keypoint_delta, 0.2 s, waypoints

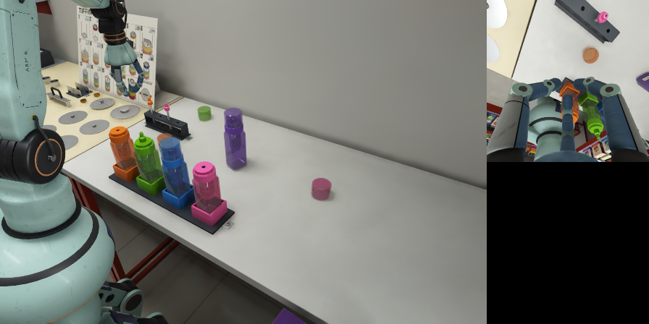R -385 448 1023, -1 100 -1, 83 0 -55, 23, tips 0 -21 145, 16 9 145, -17 10 145. Base. Camera 671, -3 59 81, 100 5 0

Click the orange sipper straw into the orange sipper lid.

R503512549499500512500500493t500498501i504502502m497502502 B500500500
